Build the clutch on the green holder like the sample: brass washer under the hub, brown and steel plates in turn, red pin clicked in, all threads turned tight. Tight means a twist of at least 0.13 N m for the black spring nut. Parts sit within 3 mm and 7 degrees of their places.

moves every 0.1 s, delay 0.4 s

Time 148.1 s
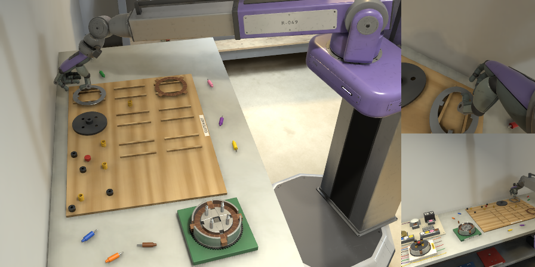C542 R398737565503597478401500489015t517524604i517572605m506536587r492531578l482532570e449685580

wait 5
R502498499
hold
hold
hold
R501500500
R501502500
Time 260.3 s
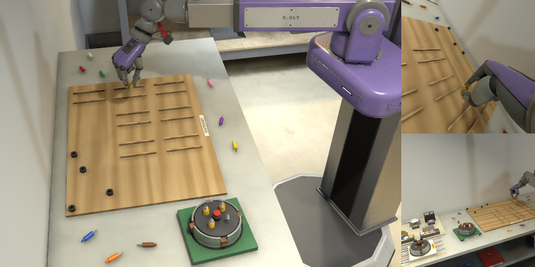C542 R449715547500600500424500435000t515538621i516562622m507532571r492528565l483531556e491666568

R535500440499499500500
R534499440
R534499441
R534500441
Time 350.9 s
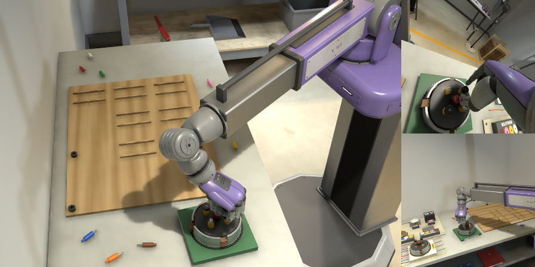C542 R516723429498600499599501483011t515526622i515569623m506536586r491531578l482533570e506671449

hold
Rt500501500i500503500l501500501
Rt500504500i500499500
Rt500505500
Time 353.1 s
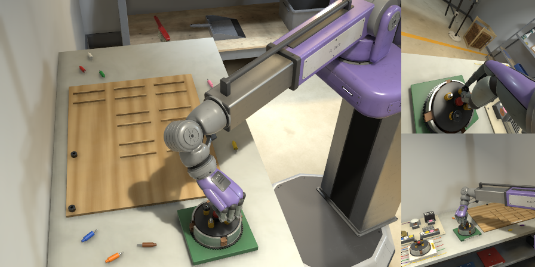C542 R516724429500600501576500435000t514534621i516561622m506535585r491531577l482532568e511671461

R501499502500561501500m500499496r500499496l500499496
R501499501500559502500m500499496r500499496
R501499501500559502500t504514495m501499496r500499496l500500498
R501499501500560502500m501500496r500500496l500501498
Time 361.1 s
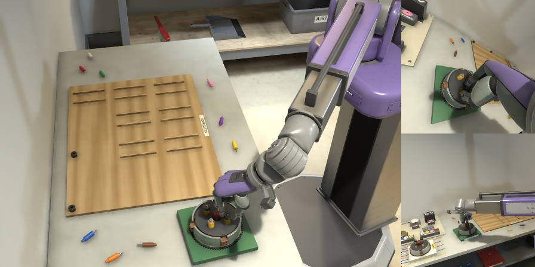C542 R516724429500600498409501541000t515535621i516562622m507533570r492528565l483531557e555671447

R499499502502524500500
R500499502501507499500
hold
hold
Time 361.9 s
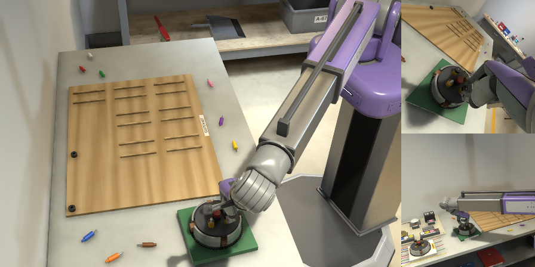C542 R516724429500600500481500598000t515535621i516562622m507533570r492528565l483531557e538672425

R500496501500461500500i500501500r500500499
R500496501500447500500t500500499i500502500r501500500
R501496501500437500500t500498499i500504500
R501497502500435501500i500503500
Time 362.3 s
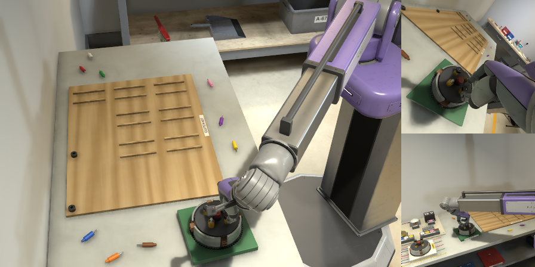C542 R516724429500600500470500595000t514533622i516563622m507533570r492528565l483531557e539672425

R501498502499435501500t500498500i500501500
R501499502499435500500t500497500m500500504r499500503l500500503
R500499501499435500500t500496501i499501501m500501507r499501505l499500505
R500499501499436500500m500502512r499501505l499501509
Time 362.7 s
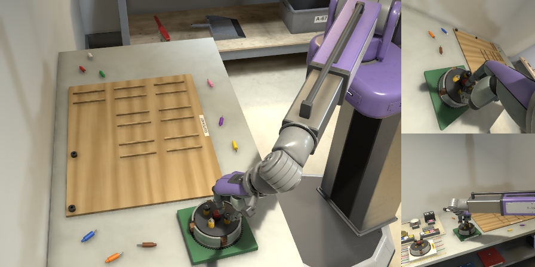C542 R516723429501600500415501553003t515531621i516566622m507533570r493528565l483531557e551671437

R500498501498438500500i499502501m500502507l499501506
R500498502498440500500m500502506r500501503
R499498502498441500500r500501503l500501502
R499499501498441500500m500501503r500501503l500501502
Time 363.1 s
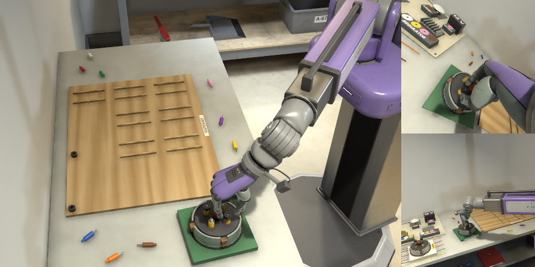C542 R516723429501600501405501470007t514528622i515567623m507533575r492529569l483531561e555670459

R499499500498439500500m499501505r500501503l500501502
R500499500499438499500r500501504l500500504
R500498500499435499500
R499498500499435498500l501500503
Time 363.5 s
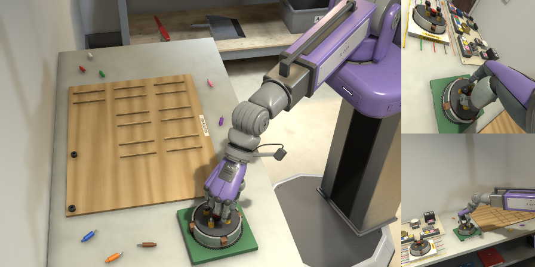C542 R516723429500600502456502410010t514527622i515568623m507535582r492530574l482532566e544670474

R499498501499435498500
R500498501500435499500
R500499501500435499500
R500501501501436499500
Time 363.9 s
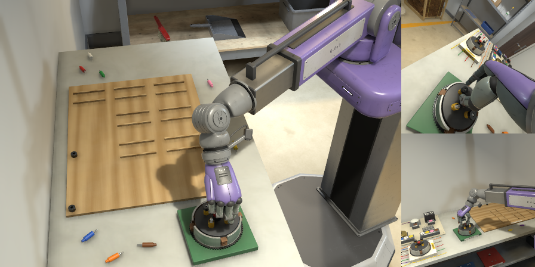C542 R516723429499600501537501407011t514527622i515569623m506536587r492531578l482532569e524670472

R500501500501451499500
R500500500501474499500
Rt498498500
Rt500499500
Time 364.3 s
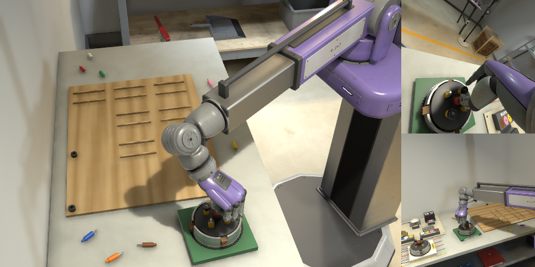C542 R516723429499600499595501468011t515527622i515569623m506536587r492531579l482532570e508671455

hold
Rt500502500i500496500
Rt500505500i501494499
Rt500505500i501494499
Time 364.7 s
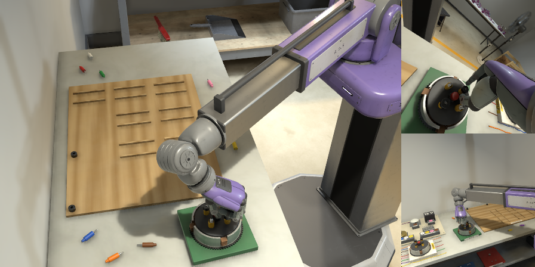C542 R516724429500600500600500501011t515526622i515569623m506536587r492531579l482532570e505671444

Rt500505500i500497500
R500499501500501500500t500504500i499505501
Rt500504500
R501499502500501500500t500505500
R501499502500502500500t501503498i501495499m500500499r500500499
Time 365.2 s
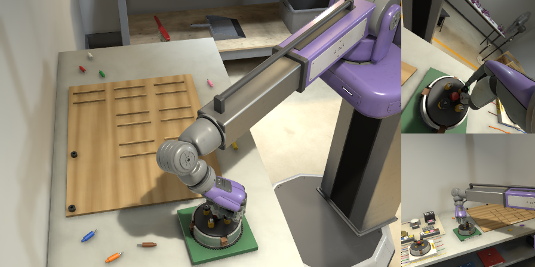C542 R516724429500600500600500501004t515531622i516564622m506536587r492531579l482532570e505671443

R501499501500503500500t501510496i502486498m501499497r500499496l500499498
R501499501500505500500t502516493i503481496m501498496l501499496
R501498501500508500500t502517493i502484496m500498496r500499496
R500498502499515500500t502519493i502483495m500498496r500499496l502499496
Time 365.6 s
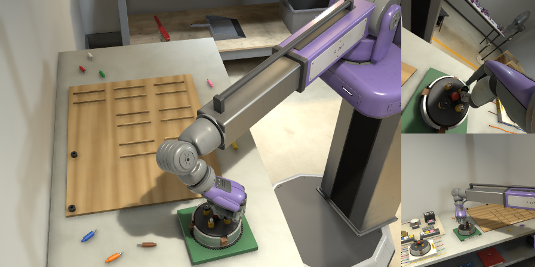C542 R516724429500600500600500500004t515533623i515568623m506536587r492531579l482532570e505671444

R500499502499524500500m500498496r500499496l501500496
R501499502500540500500i503484495m500499496r500499496l501500496
R501499501500553500500t503518493i503483495m500499496r500499496l501499496
R501499501500562500500m500499496r500499496l501500496
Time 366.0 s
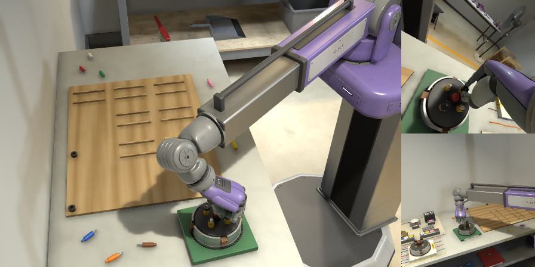C542 R516724429500600501600500491000t515534621i516562622m506534583r492530575l483531566e505671445

R501500501499563501500t506519493m500499496r500499496
R501500501499564501500t506518493i502485496m500499496r500499496l500500498
R500500502499563501500m500500496r500500496l500500498
R501500502499563501500
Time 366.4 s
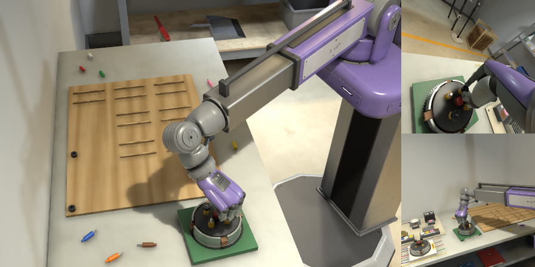C542 R516724429501600501579500439000t513535621i517561622m506532578r492529570l484531561e508671458

R501500501500563501500
R501500501500561501500t506519492m500501498r500500497
R501500501500560502500
R501500501500558502500
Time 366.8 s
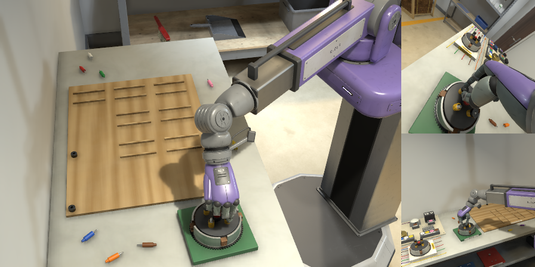C542 R516724429501600501505501400000t513535622i517561622m507532573r492528566l483531557e525671473

R501500500500559502500t507518493
R500499500500561501500
R500499501501563501500
R499499501501564501500
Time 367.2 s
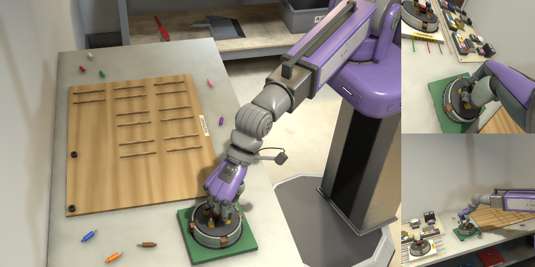C542 R516724429501600500431501428000t513535621i517561622m507533571r492528564l483531557e545671473

R500499500502564501500
R500499500502564501500
R500500500502564500500
R499499500501564500500
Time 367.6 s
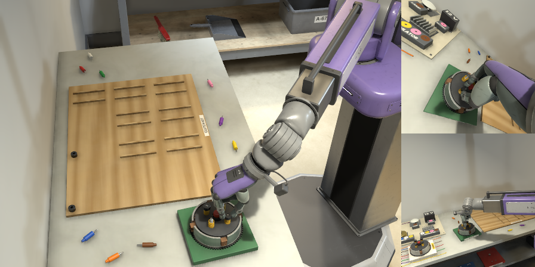C542 R516724429501600499400501501000t515535622i517561622m507533570r492528564l483531557e555671458

R499499500501562499500
R499499500501545499500
R499499501502521499500
Rt506520492i501486496
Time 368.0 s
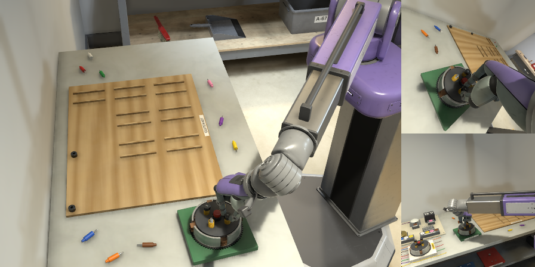C542 R516724429499600499436501577000t515534622i517560622m507533570r492528564l483531557e551672436

hold
hold
R500499501500498500500t503512496i501492498
R500499501500495500500t500502500i501499500r500500499
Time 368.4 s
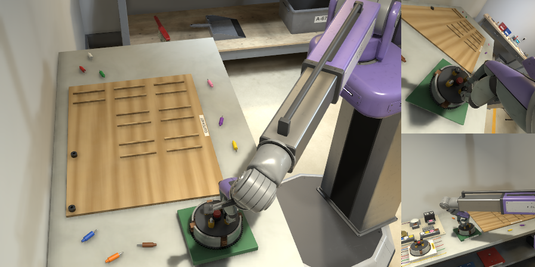C542 R516724429499600500481500598000t515534622i517560622m507533570r492528564l483531557e538672425

R500498501500488500500t499500500i501500500r500500501
R500497501500478500500t500499500i501500500r499500500
R500496501499461500500i500501500r500500499
R500496501499446500500t500500499r500500499
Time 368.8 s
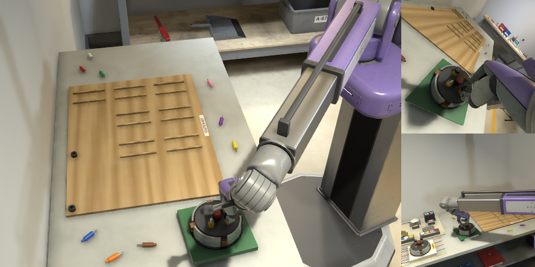C542 R516724429500600500479500598000t516534622i516561622m507533570r493528564l483531557e538672425

R501497501500438500500t500497499i499504500
R501498502500436501500t500493499i499507501m500501507r499501504l500500502
R501498502499435501500m500500508r499501505l499500508
R501498502499435500500t499497500i499503500m500502511l499500506
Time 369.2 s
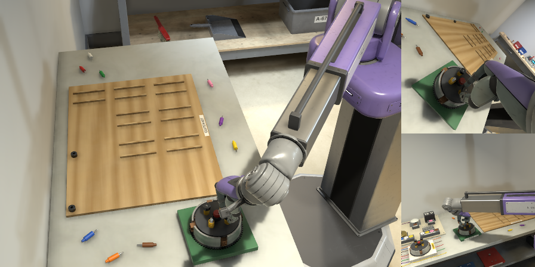C542 R516723429500600500445500583001t516532623i517562622m507533570r492528565l483531557e544671429

R501499501499436500500m500502506r500502508l499501509
R500499501499436500500m500503505l500501506
R500499502498438500500m500501503r500502506l500502504
R499498502498440500500m500501503l500501502
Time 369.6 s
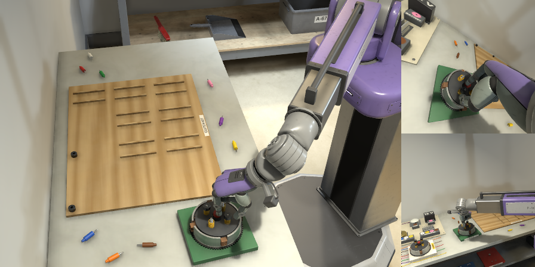C542 R516723429501600501401501512010t516526622i516569623m507533577r492529569l483531561e555670449

R499499501498441500500l500501503
R499499501498441500500m500501502
R499499501498440499500m500500502
R500498500499438498500
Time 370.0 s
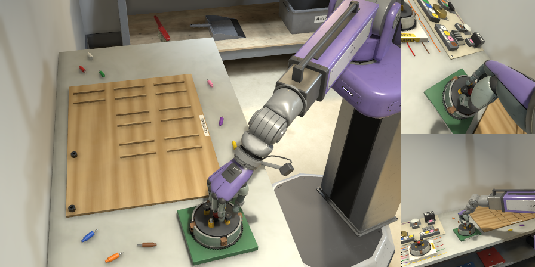C542 R516723429501600502425501434011t515526622i515569623m507536584r492531577l482532568e551670468

R500498500499436498500
R500498500499435498500
R499498501499435499500
R500498501500435499500
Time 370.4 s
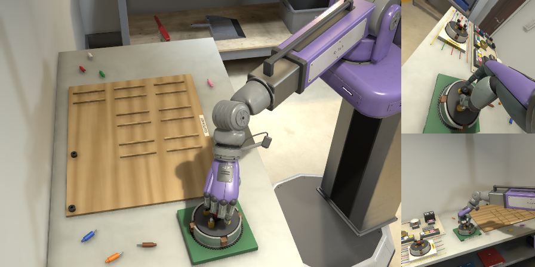C542 R516723429499600501495501400012t515526622i515569623m507536586r492532578l482532570e534670475

R500499501501435499500
R500501500501436498500
R500501500501451498500
R500500501501473498500
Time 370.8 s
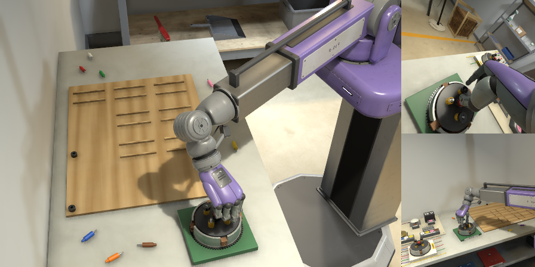C542 R516723429499600500573501431011t515526622i515569623m507536587r492532578l482532570e514671465

hold
hold
hold
R501499501t500501500
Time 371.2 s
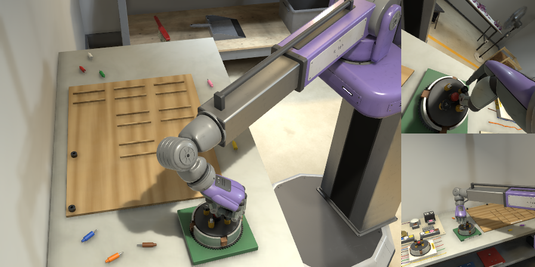C542 R516723429500600499600500499011t516527622i515569623m507536587r492532578l482532570e505671446

R501499501500501501500t500504500i500497500
hold
Rt500504500i500497500
R500498501500501500500t500504500i500496499
Ri501495499
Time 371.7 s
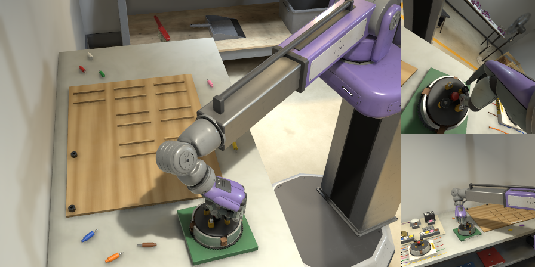C542 R516724429501600500600499502011t515527622i515568623m507536587r492532578l482532570e505672443

R501499501500502500500t500504500i500498500
R501499501500503500500t500504500i499506501
R500499502500505500500t500501500i499505501
R500499502500507500500t501506497i501497499m500500498r500499498l501500499
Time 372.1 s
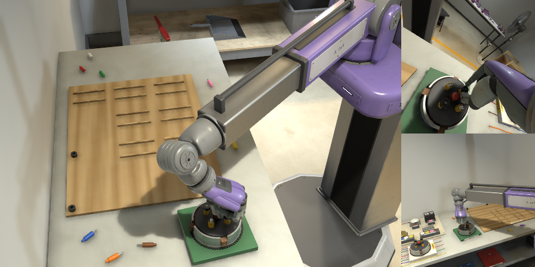C542 R516723429500600500600500500003t515532622i516564622m507536587r492532578l482532570e506671444

R501499501499514500500t502512495i502487497m500498496r500499496l501499496
R501499501499523500500t502517493i502483496m500498496l502499496
R501499502500539500500i502487497m500498496r500499496l502499496
R501499502500553500500m500498496r500499496l501499496
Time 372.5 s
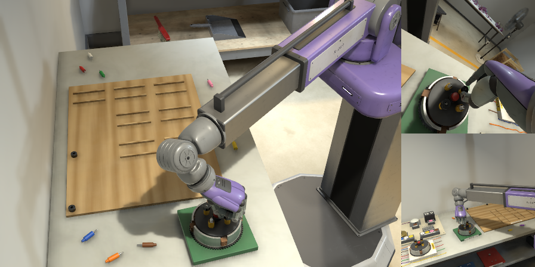C542 R516723429500600501600500495004t515533622i515568623m507536587r492532578l482532570e505671444

R501499502500561500500t504516494m500498496r500499496l501499496
R501499502499564501500m500499496r500499496l501499496
R501499501499564501500i501487496m500499496r500499496l501500496
R500499501500495500500t506516494m500499496r500499496
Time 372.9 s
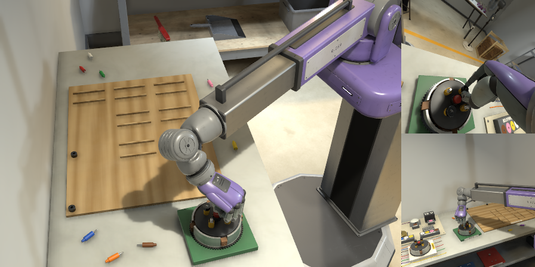C542 R516724429500600501591500458000t513535621i516562622m507534582r492530574l483531565e506671452

Ri501488497m500499496r500499496l500500498
Rm500499496r500499496l500500498
hold
Rt500515494m500500497r500500497l500501499
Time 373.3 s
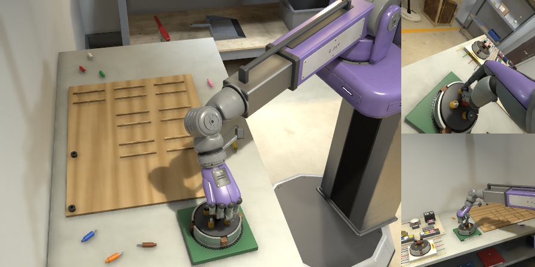C542 R516724429501600501532501405000t512536621i516562622m507532577r492529569l484530560e520671470

R501499501
R501499501499502500500
R501499501498505500500i502486496m500501498r499501498
R501500501498512501500
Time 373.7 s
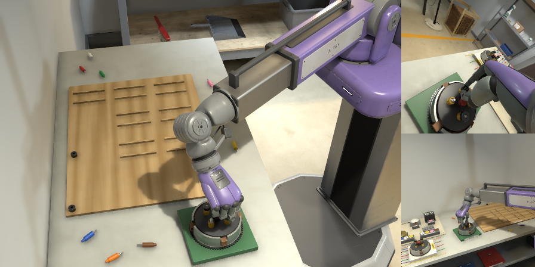C542 R516724429501600502561501421000t517536621i516563622m507531572r492528565l483531557e514671465

R501500501499519501500
R501499501500528500500
R501499501500534500500
R501499501500532500500
R501499500500525501500
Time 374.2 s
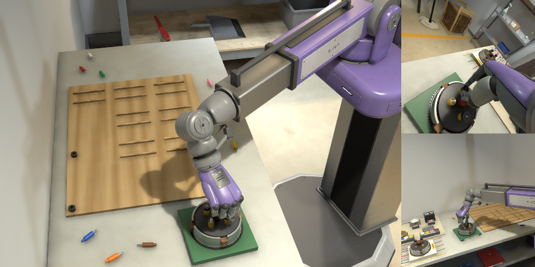C542 R516724429500600500555500416000t516536621i516562622m507532570r492529564l483531556e516672468

R500500500499519501500
R500499501499517501500t505517494i502488497
R500499501500517500500
R500499500500517500500
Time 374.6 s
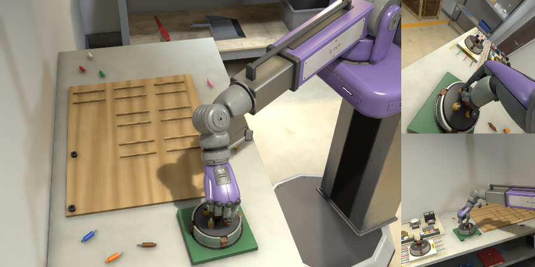C542 R516724429501600500518500402000t513536621i516562622m507532570r492529564l483531556e525671473

R500500500500517500500
R500500501500517501500
R500500501500517501500
R500500501500517500500t506517493
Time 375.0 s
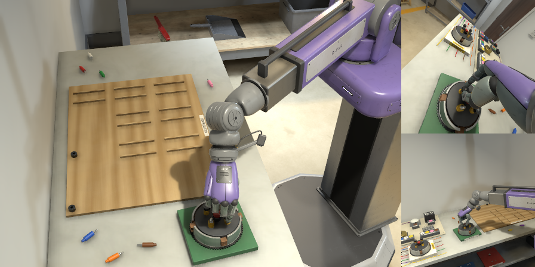C542 R516724429500600500493500400000t513536621i516562622m507532570r492529564l483531556e532671475

R500499500500517500500
R499499500500518500500
R500500501500528500500
R500500501500540500500
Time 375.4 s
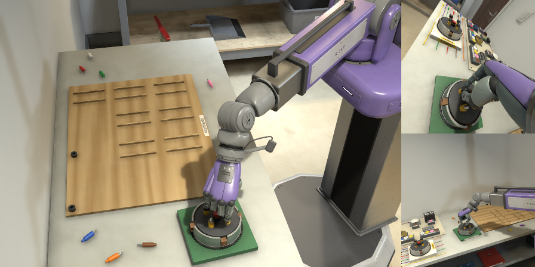C542 R516724429500600500470500405000t513536621i516562622m507532570r492529564l483531556e538671475

R500500501500549501500t507517493
R500500500501551501500
R499500500501552501500
R499499501501552501500
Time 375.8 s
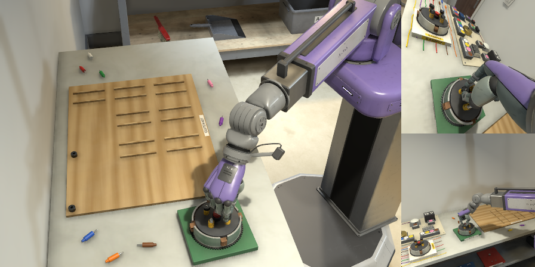C542 R516724429501600500446500416000t513536621i516562622m507532570r492529564l483531556e544671474

R499499501500552501500
R499500501501552500500t508516493
R499500501501552500500
R499499501501552500500
